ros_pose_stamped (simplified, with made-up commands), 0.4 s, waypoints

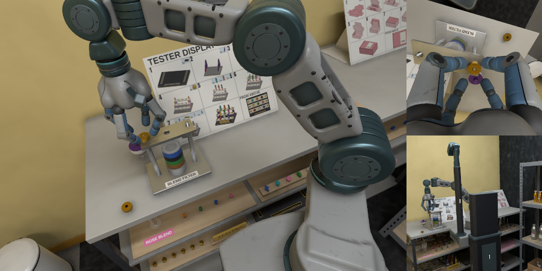R 401 314 200, 0 0 -100, 36 93 0, 44, tips 0 -31 158, 31 0 157, 0 31 157, -31 0 157. Base. Camera -35 208 553, 72 -7 -69, -20 -97 -11
pose: {position: {x: 0.4007, y: 0.3141, z: 0.1997}, orientation: {x: 0.183, y: 0.983, z: 0.001, w: 0.002}}
gripper: {position: 0.0435}
thumb: {thumb_x: 0.0000, thumb_y: -0.0311, thumb_z: 0.1576}
index: {index_x: 0.0313, index_y: 0.0000, index_z: 0.1573}
middle: {middle_x: 0.0000, middle_y: 0.0314, middle_z: 0.1573}
ring: {ring_x: -0.0311, ring_y: 0.0000, ring_z: 0.1573}
base: {forward: 0.0000, left: 0.0000, turn_left: 0.000}

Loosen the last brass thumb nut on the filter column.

pose: {position: {x: 0.3998, y: 0.3143, z: 0.1775}, orientation: {x: 0.182, y: 0.983, z: 0.001, w: 0.002}}
gripper: {position: 0.0434}
thumb: {thumb_x: 0.0000, thumb_y: -0.0312, thumb_z: 0.1576}
index: {index_x: 0.0314, index_y: 0.0000, index_z: 0.1572}
middle: {middle_x: 0.0000, middle_y: 0.0310, middle_z: 0.1574}
ring: {ring_x: -0.0312, ring_y: 0.0000, ring_z: 0.1573}
base: {forward: 0.0001, left: 0.0000, turn_left: 0.000}
